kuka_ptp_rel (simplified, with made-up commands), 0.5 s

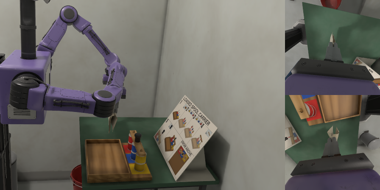R joints 83 7 100 87 -55 -123 31, 454 67 988, 0 0 -100, -100 0 0, 2. L joints 157 19 2 115 -13 -51 -63, 453 293 988, 0 0 -100, 100 0 0, 3. Torso joints 762. Base. Camera 250 -1333 1569, 22 92 -32, 97 -20 10

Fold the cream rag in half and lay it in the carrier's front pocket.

R: PTP_REL {A1 -2.55, A2 19.22, A3 3.00, A4 13.29, A5 1.88, A6 -1.76, A7 -5.72}
L: PTP_REL {A1 -4.41, A2 -11.38, A3 12.51, A4 -3.64, A5 6.99, A6 -0.08, A7 10.66}
L: GRIP(4.7)
SET_torso({t1 -0.9})
